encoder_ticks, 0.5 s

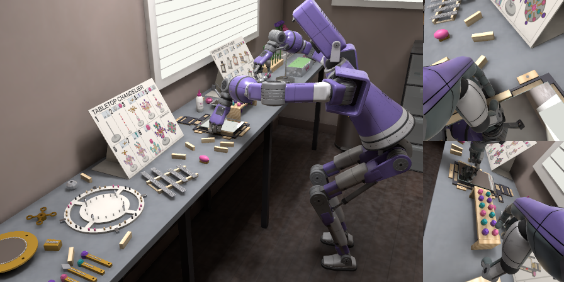R joints 113 74 -53 120 98 -75 1, 471 -229 153, 0 0 -100, 70 71 0, 39, tips 15 10 116, 15 84 117, 6 43 74, -10 40 66. L joints 136 35 -107 86 73 -83 135, 644 184 18, 16 -31 -94, -25 -93 27, 2, tips 18 -34 106, 18 -57 108, 7 -45 64, -10 -42 57. Torso joints 254. Base. Camera 256 1870 827, 21 -87 -45, -98 -22 -3
3339,2892,1443,3415,3167,1190,2063,39,15,10,116,15,84,117,6,43,74,-10,40,66,3591,2444,836,3031,2883,1099,3584,2,18,-34,106,18,-57,108,7,-45,64,-10,-42,57,254,0,0,2048

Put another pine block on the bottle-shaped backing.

3339,2892,1443,3415,3167,1190,2063,39,15,10,116,16,83,116,6,44,74,-10,40,66,3591,2444,836,3031,2883,1099,3583,11,18,-29,106,17,-65,108,7,-45,70,-10,-41,62,254,0,0,2048
